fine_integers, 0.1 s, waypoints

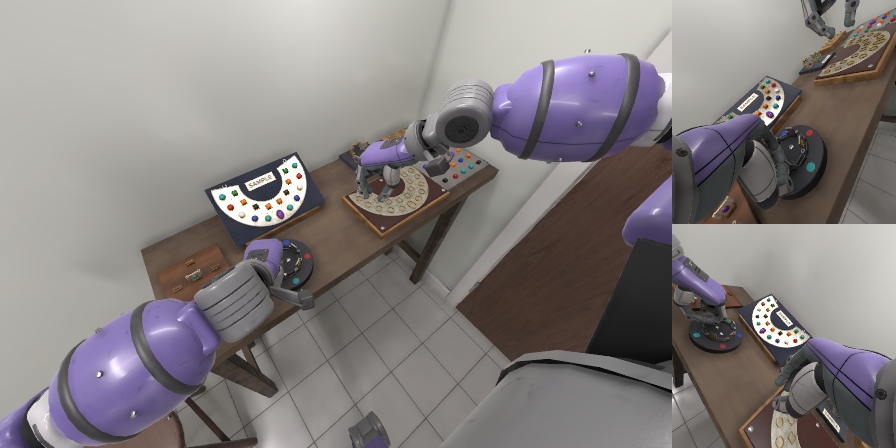R 420 -320 127, 0 0 -100, 90 43 0, 15, tips 15 32 125, 24 62 126, 6 62 125, -10 40 66. L 419 -83 28, 11 -7 -99, -88 46 -12, 0, tips 17 -38 105, 19 -52 107, 7 -45 63, -10 -43 55. Base. Head -34 52. Camera 149 -42 508, 51 -34 -79, -56 -83 0
42005,-31962,12661,16704,26567,-8,1476,1518,3205,12464,2383,6170,12584,618,6193,12525,-982,4028,6593,41931,-8288,2810,-15970,26340,-1716,0,1747,-3821,10540,1923,-5153,10744,683,-4469,6255,-992,-4310,5539,0,0,0,-5899,9034

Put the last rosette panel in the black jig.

42008,-31954,12663,16702,26567,-8,1474,1458,3221,12494,2383,6190,12589,616,6212,12533,-980,4028,6604,41932,-8289,2310,-15968,26337,-1728,4,1836,-4622,10126,2098,-4413,10230,683,-4475,6252,-987,-4230,5594,49,-33,2,-5827,8946
